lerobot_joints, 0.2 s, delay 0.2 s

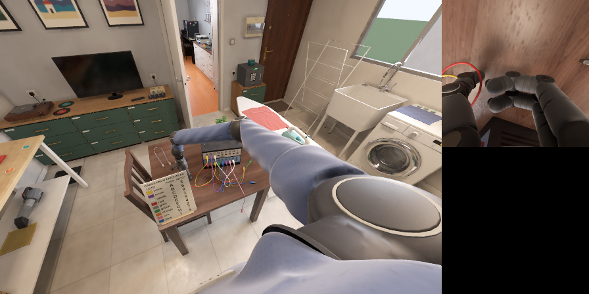R joints 66 25 -95 63 -63 -18 116, 887 -205 778, 10 -5 -99, 98 16 9, 25, tips 0 -73 175, 15 -25 119, -15 -25 119. Torso joints 919. Base. Camera 129 -50 1739, 61 -39 -69, -54 -84 0
{"j1.pos": 66.3, "j2.pos": 25.1, "j3.pos": -95.0, "j4.pos": 63.0, "j5.pos": -63.5, "j6.pos": -18.1, "j7.pos": 116.3, "grip.pos": 16, "thumb_x.pos": 0.0, "thumb_y.pos": -72.9, "thumb_z.pos": 175.1, "index_x.pos": 15.2, "index_y.pos": -25.3, "index_z.pos": 118.6, "middle_x.pos": -15.2, "middle_y.pos": -25.2, "middle_z.pos": 118.9, "t1.pos": 918.6, "forward.pos": 0.0, "left.pos": 0.0, "turn_left.pos": 0.0}

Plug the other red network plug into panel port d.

{"j1.pos": 67.6, "j2.pos": 23.6, "j3.pos": -97.1, "j4.pos": 60.3, "j5.pos": -58.9, "j6.pos": -18.6, "j7.pos": 112.3, "grip.pos": 16, "thumb_x.pos": 0.0, "thumb_y.pos": -72.9, "thumb_z.pos": 176.1, "index_x.pos": 15.2, "index_y.pos": -25.3, "index_z.pos": 118.5, "middle_x.pos": -15.2, "middle_y.pos": -25.3, "middle_z.pos": 118.6, "t1.pos": 917.4, "forward.pos": 0.0, "left.pos": 0.0, "turn_left.pos": 0.0}
